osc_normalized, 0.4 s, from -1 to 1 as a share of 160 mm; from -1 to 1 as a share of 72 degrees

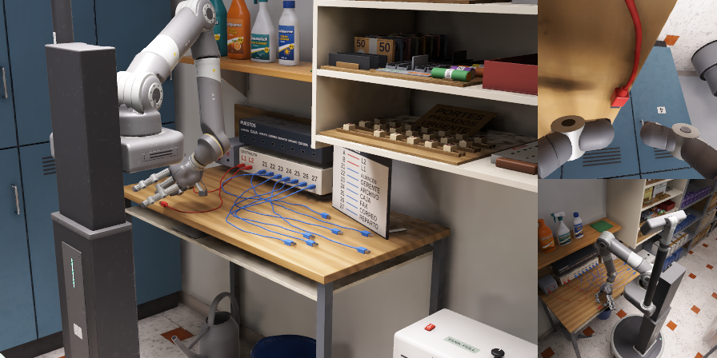R 306 255 845, -22 68 -70, -97 -18 14, 22, tips 0 -24 158, 30 124 157, 0 21 160, -30 125 157. Camera -931 -1673 1544, 63 72 -27, 75 -66 0

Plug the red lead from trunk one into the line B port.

[-0.006, 0.013, -0.044, 0.000, -0.001, -0.034, 0.72, 0.000, 0.000, 0.000, 0.000, 0.000, 0.000, 0.000, 0.000, 0.000, 0.000, 0.000, 0.000]
